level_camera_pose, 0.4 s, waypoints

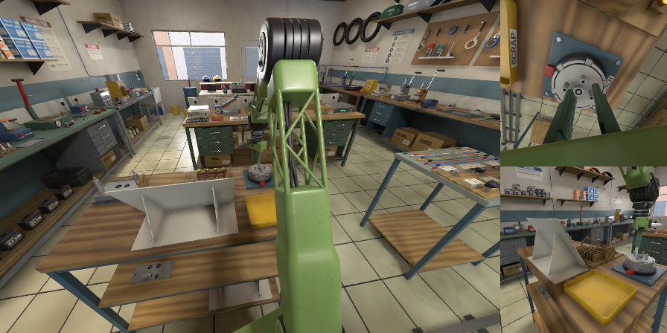R 35 500 842, -1 100 1, -69 -1 72, 29. Base. Head -22 32. Camera 623, 0 54 84, 100 0 0
R509625460499600501431499572029 B500500500 E500500

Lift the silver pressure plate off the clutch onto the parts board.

R515630461499600500419499558029
